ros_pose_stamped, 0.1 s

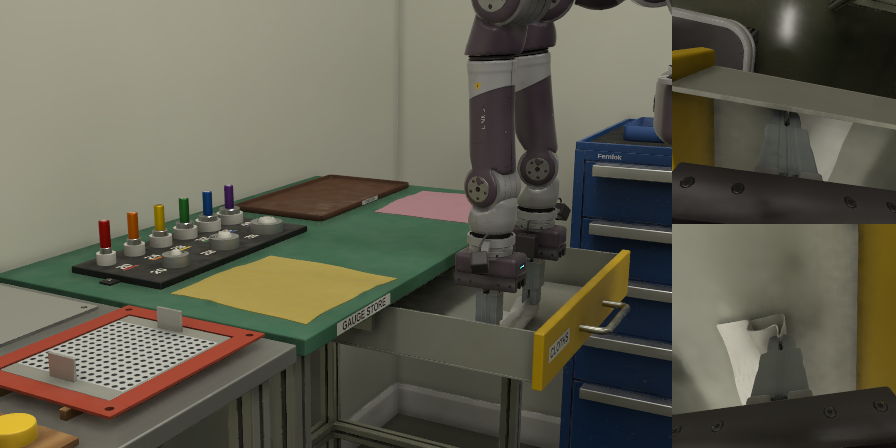R 367 -93 780, 1 0 -100, -100 0 -1, 2. L 364 107 781, -1 0 -100, 100 1 -1, 3. Base. Camera -106 1335 1262, 50 -83 -23, -86 -51 -1
right_pose: {position: {x: 0.3669, y: -0.0929, z: 0.7803}, orientation: {x: -0.706, y: 0.708, z: -0.002, w: 0.003}}
right_gripper: {position: 0.0024}
left_pose: {position: {x: 0.3639, y: 0.1074, z: 0.7813}, orientation: {x: -0.705, y: -0.709, z: 0.002, w: 0.004}}
left_gripper: {position: 0.0030}
base: {forward: 0.0000, left: 0.0000, turn_left: 0.000}

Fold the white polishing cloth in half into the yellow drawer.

right_pose: {position: {x: 0.3531, y: -0.0934, z: 0.7684}, orientation: {x: -0.706, y: 0.708, z: -0.002, w: 0.003}}
right_gripper: {position: 0.0000}
left_pose: {position: {x: 0.3505, y: 0.1077, z: 0.7696}, orientation: {x: -0.705, y: -0.709, z: 0.003, w: 0.003}}
left_gripper: {position: 0.0048}
base: {forward: 0.0001, left: -0.0001, turn_left: 0.000}
